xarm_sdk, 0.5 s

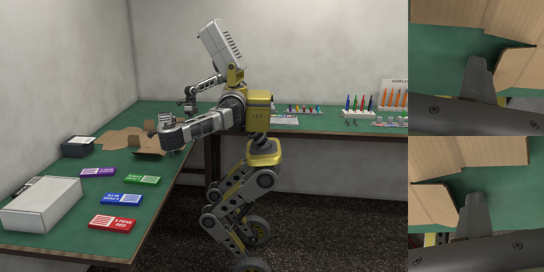R 329 -263 775, 0 26 -97, -9 -96 -26, 0. L 338 129 776, -1 -26 -97, 5 -96 26, 0. Base. Camera -62 1448 1432, 16 -91 -38, -99 -17 -3
right.set_servo_cartesian([329.3, -262.5, 774.8, -165.1, 1.2, -4.9])
right.set_gripper_position(0)
left.set_servo_cartesian([338.2, 129.4, 775.7, 165.0, 1.1, 2.7])
left.set_gripper_position(0)
base.move(0.0, 0.0, 0.0)

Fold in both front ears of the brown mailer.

right.set_servo_cartesian([329.1, -215.4, 821.8, -157.2, 2.8, -7.9])
left.set_servo_cartesian([336.9, 83.1, 821.6, 157.3, 2.5, 5.2])
left.set_gripper_position(10)
